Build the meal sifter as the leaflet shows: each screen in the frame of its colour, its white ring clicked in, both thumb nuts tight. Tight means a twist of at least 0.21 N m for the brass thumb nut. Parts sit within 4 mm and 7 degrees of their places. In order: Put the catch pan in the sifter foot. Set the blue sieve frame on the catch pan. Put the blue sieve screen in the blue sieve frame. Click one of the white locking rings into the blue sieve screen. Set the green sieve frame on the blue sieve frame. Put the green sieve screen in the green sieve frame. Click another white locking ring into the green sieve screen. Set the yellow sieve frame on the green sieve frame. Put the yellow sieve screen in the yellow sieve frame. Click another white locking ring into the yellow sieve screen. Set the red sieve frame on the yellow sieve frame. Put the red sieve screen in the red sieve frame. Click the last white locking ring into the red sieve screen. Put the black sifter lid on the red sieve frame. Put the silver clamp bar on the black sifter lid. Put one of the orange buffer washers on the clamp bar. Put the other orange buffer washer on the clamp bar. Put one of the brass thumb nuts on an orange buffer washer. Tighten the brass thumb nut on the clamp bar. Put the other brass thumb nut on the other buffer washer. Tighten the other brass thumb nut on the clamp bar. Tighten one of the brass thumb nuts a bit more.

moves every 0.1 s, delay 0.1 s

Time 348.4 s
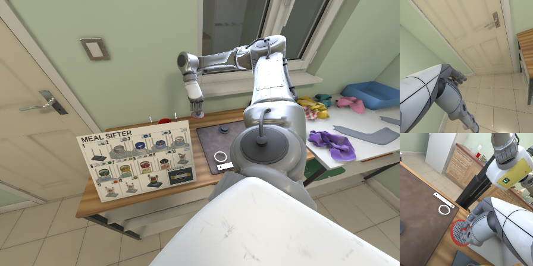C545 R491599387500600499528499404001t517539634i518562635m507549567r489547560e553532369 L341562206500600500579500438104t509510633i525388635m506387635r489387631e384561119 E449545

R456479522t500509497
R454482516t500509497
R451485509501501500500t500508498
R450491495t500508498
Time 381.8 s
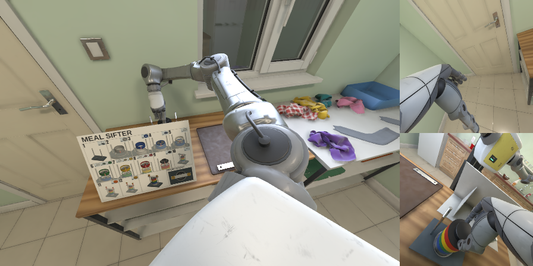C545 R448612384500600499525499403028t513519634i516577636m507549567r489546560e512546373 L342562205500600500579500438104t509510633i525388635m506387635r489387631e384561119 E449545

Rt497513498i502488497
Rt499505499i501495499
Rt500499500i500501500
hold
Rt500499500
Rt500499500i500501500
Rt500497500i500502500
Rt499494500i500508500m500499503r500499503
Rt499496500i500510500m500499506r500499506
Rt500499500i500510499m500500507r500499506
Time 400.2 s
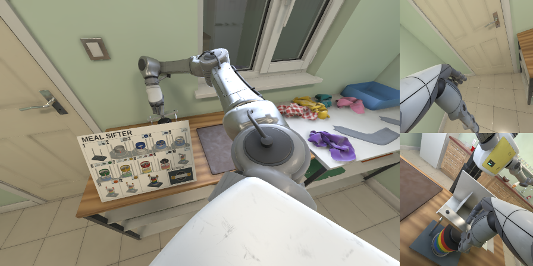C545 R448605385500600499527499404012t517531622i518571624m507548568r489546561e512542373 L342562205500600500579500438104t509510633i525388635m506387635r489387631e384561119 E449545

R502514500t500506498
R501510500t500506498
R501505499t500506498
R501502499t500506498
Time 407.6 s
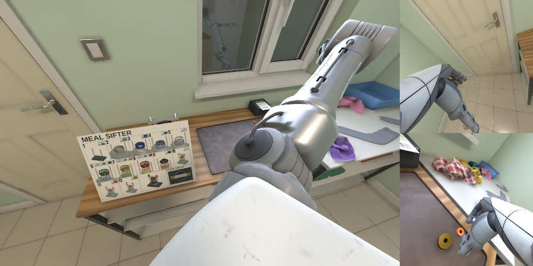C545 R636648386502600501584498554018t516527622i517574623m507547580r489543572e591520343 L341562206500600500579500438104t509510633i525388635m506387635r489387631e383561120 E449545

R501513499
R500508498
R500503498
hold
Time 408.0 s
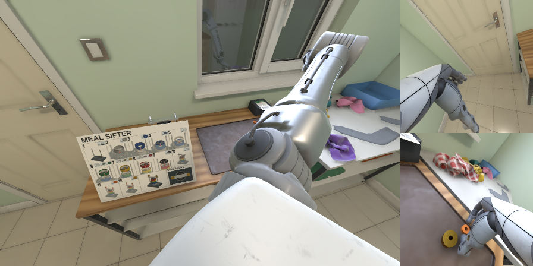C545 R636653385502600502584497554018t516527622i517575623m507547580r489543572e587526349 L341562206500600500579500438104t509510633i525388635m506387635r489387631e383561119 E449545

Rt500500501
hold
Rt500501501
R500501499t501504500i500500501
Rt501505500i500499500
Ri500499500
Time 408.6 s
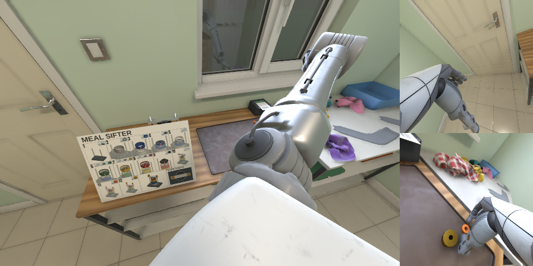C545 R636653386503600502584497554018t516528622i517576624m507547580r489543572e587526349 L341562206500600500579500438104t509510633i525388635m506387635r489387631e383561120 E449545

Rt501504500i500499499
Rt501504500
hold
Rt501504501
hold
Rt501504500
Rt501505500
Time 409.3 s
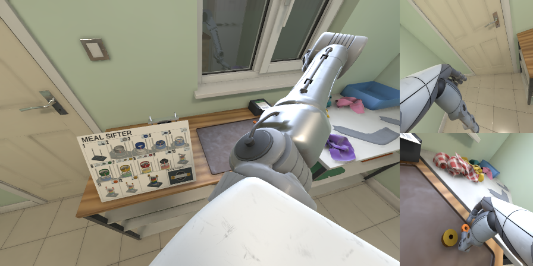C545 R636653385503600502584497554013t517533622i517576624m507547580r489543572e587526349 L341562206500600500579500438104t509510633i525388635m506387635r489387631e384561120 E449545

Rt501505500i500499500
R501500500t501504500
Rt501504500
Rt500499500
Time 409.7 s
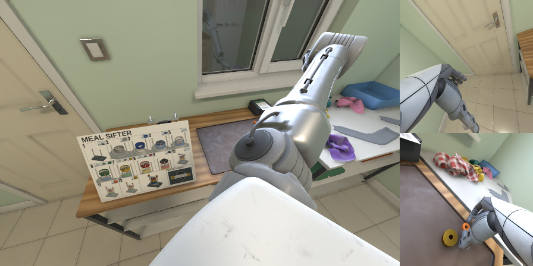C545 R636653386503600502584497554009t517537622i517576624m507547580r489543572e587526349 L341562206500600500579500438104t509510633i525388635m506387635r489387631e383561119 E449545

Rt500503499i500496499m500500499r500500499
Rt500506498i501493498m500500497r500500497
Rt501508497i502491497m500500496
Rt500508498r500500497
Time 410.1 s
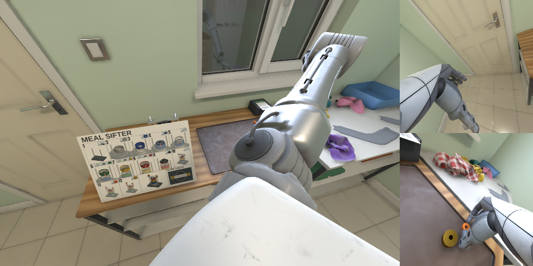C545 R636653386503600502584497554007t518538622i517574623m507547579r489543570e586526349 L341562206500600500579500438104t509510633i525388635m506387635r489387631e383561119 E449545

Rt500508498m500500497r500500497
Rt501508498i501493498m500500497r500500497
Rt501508498m500500497r500500497
R500499499t501508498m500500497r500501497
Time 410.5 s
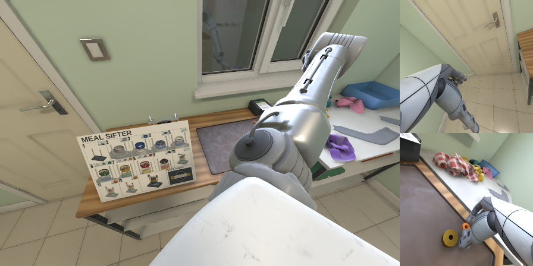C545 R636653386503600502584497554007t518538622i518574623m507547574r489543566e586526349 L341562206500600500579500438104t509510633i525388635m506387635r489387631e383561119 E449545

hold
Rt500507498m500500497r500501497
Rt500507497m500500497r500501497
Rt500507497m500500497
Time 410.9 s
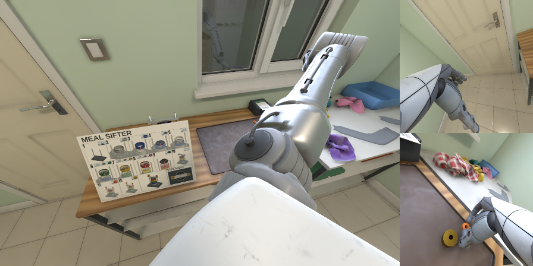C545 R636653385503600502584497554006t518539622i517574623m507547571r489544563e587526349 L341562206500600500579500438104t509510633i525388635m506387635r489387631e383561119 E449545

Rt500507498m500501498r500501498
Rt500507498m500501498r500502499
Rt500507498
Rt500507498m500501499
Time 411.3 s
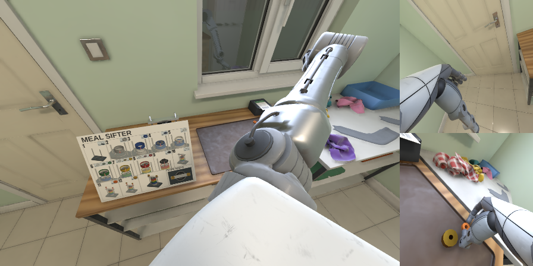C545 R636653385503600502584497554007t518538622i517574623m507548568r489546560e587526349 L341562206500600500579500438104t509510633i525388635m506387635r489387631e383561119 E449545

Rt500507498
Rt500507498
Rt500506498i501494498
R500498500t500505498i501495498
R500495499t500504499i500496499
R501492499t500503499m500499501r500499501
R501488499t500503499i500496499m500499502r500499502e504490492
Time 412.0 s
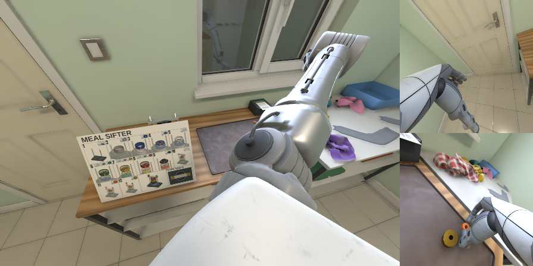C545 R636653385503600502584497554007t518538622i517575623m507549568r489547560e587525348 L341562206500600500579500438104t509510633i525388635m506387635r489387631e383561119 E449545

R501483499t500504499m500499503e504486491
R501480499t500502500i500498500m500500503r500499502
R500481500r500499502
R499486499t500500501i500499501m500499510r500498509
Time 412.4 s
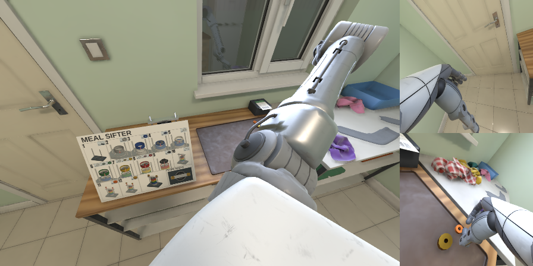C545 R636646385503600502584497554001t518542621i518571622m507548570r489546562e589520344 L341562206500600500579500438104t509510633i525388635m506387635r489387631e383561119 E449545

R500491499t500503501i500497501
R500496499i500496501
R501498499t501504500i501495500
Ri500495500
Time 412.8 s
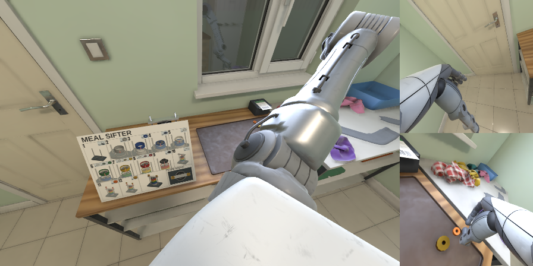C545 R636642386503600502584497554000t519544622i518568624m507547580r489544571e590516342 L341562206500600500579500438104t509510633i525388635m506387635r489387631e383561119 E449545

Rt500501500i500495500
Ri500495500
R501499499500502500500t499491500i500500499
R500499499500507500500t498488500i499505500
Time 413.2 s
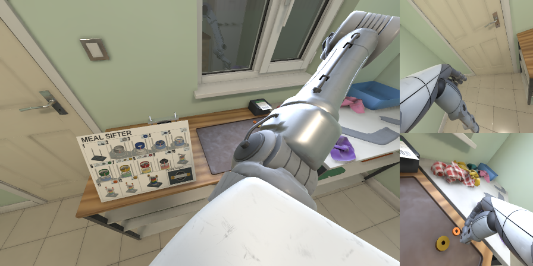C545 R636642386503600502584497554000t519546622i519563624m507547580r489544571e590516342 L341562206500600500579500438104t509510633i525388635m506387635r489387631e383561119 E449545

R500499500500512500500t498486500i499509500
R500499500500515501500t498488500i499511500
R500500500501517501500
R501500499501518501500t499495500
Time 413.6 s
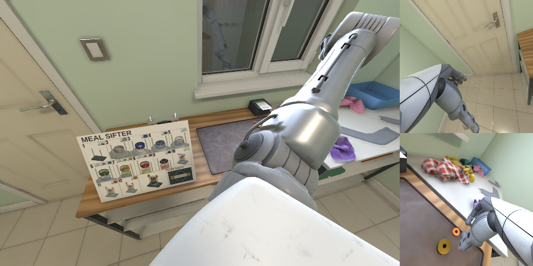C545 R636642386503600501592497540011t517532622i518570624m507547580r489544571e589517342 L341562206500600500579500438104t509510633i525388635m506387635r489387631e383561119 E449545

R500499500500519500500
R500499500500519500500
R500499500500518501500
R500499500500518501500
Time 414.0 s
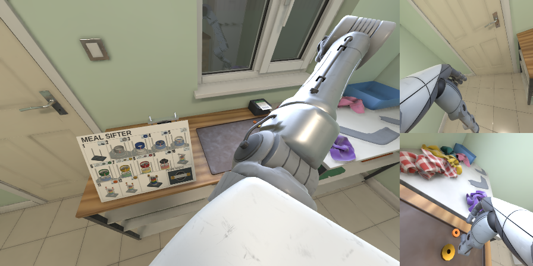C545 R636642386503600501599497513018t516527622i518575623m507547580r489544571e589518344 L341562206500600500579500438104t509510633i525388635m506387635r489387631e383561119 E449545

R500499500500518501500
R500500499500518501500
R501499500500518500500
R501499500500518500500
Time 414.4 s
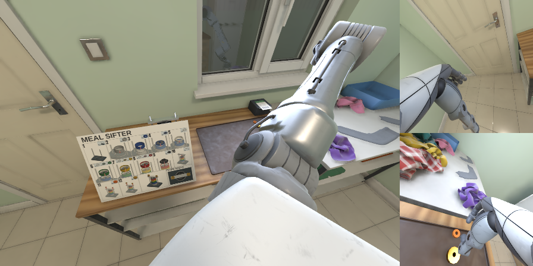C545 R636642386502600501599499487018t516527622i518575623m507547580r489544571e588521346 L341562206500600500579500438104t509510633i525388635m506387635r489387631e383561119 E449545

R500499500500518501500
R500499499500518501500
R500499499500518500500
R501499500500518500500
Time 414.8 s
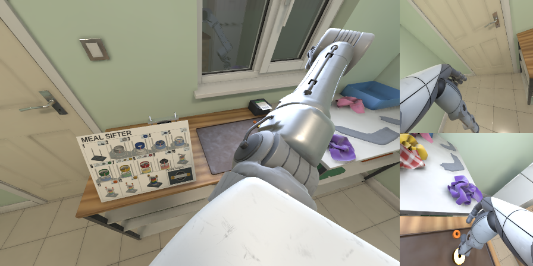C545 R636642387501600500592499460018t516527622i518575623m507547580r489544571e587525348 L341562206500600500579500438104t509510633i525388635m506387635r489387631e383561119 E449545

R501499500500518500500
R500500500500518500500
R500499500501518501500
R500499500500518501500
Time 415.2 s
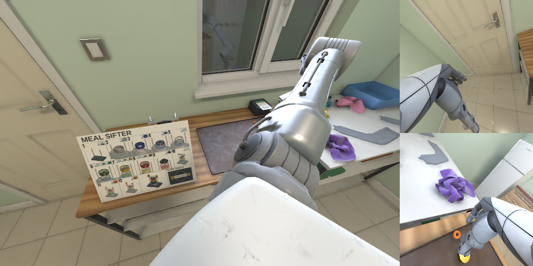C545 R636642387501600500578499437018t516527622i518575623m507547580r489544571e586529351 L341562206500600500579500438104t509510633i525388635m506387635r489387631e383561119 E449545

R501499500500519500500
R500500500500518500500
R501499499500518501500
R500499499500518501500
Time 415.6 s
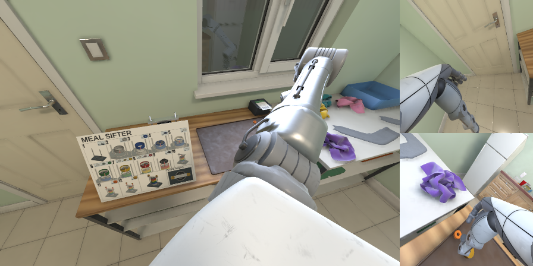C545 R636642387501600500558499419018t516527622i518575623m507547580r489544571e585535353 L341562206500600500579500438104t509510633i525388635m506387635r489387631e383561119 E449545

R500499500500517500500
R500499500500515500500
R500499499500512500500
R501499499501509500500
